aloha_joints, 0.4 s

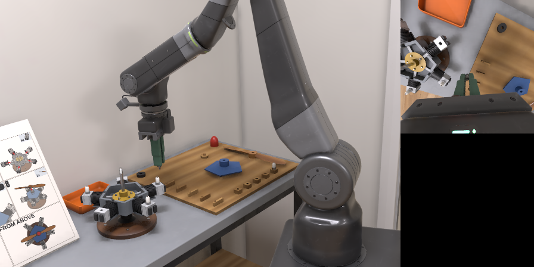R joints 6 28 93 0 59 -8, 491 -113 935, -1 0 -100, 3 -100 0, 8. Torso joints 405. Base. Camera -26 988 1424, 32 -89 -33, -94 -32 -6
[0.106, 0.491, 1.625, -0.005, 1.032, -0.134, 0.07, 0.405, 0.000, 0.000, 0.000]

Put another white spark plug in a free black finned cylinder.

[-0.008, 0.598, 1.434, 0.002, 1.112, -0.022, 0.00, 0.405, 0.000, 0.000, 0.000]
